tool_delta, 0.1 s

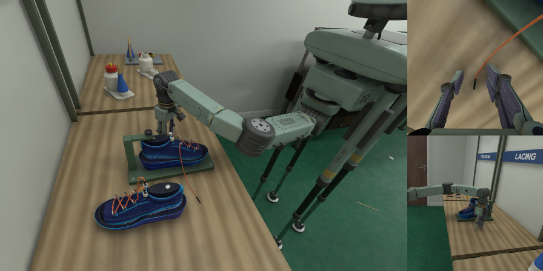R -103 555 659, 0 100 1, -54 0 -84, 44. Base. Camera 577, 6 64 77, 100 -10 0

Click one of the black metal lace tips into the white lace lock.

R501501508500500501499 B500500500
